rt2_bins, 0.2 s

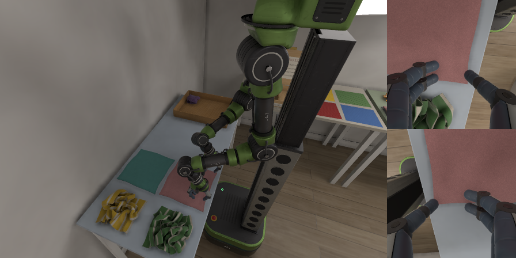R 218 126 851, 0 0 -100, 100 0 0, 40, tips 0 -29 146, 12 28 146, -12 28 146. L 222 315 852, 0 0 -100, -100 0 0, 40, tips 0 29 146, 12 -28 146, -12 -28 147. Base. Camera 70 789 1760, 27 -70 -66, -93 -36 0

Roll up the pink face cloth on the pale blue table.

0 129 128 126 128 128 128 174 128 128 128 128 128 128 128 128 128 128 128 126 128 128 128 175 128 128 128 128 128 128 128 128 128 128 128 128
